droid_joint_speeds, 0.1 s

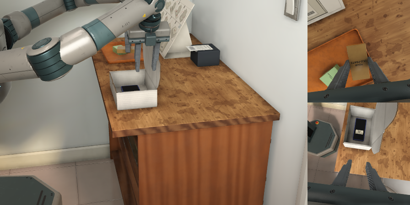R joints 108 37 -83 68 118 -102 -60, 680 -226 202, -7 37 -93, 99 17 0, 44. L joints 108 60 -98 92 100 -98 29, 607 443 62, 0 0 -100, -6 -100 0, 54. Torso joints 485. Base. Camera 658 -1578 682, 3 91 -41, 100 -4 0

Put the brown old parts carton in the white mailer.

[0.00, 0.00, 0.00, 0.00, 0.00, 0.00, 0.00, 0.65, 0.07, -0.26, 0.17, 0.13, 0.24, -0.14, -0.18, 0.60, 0.000, 0.000, 0.000, 0.00]
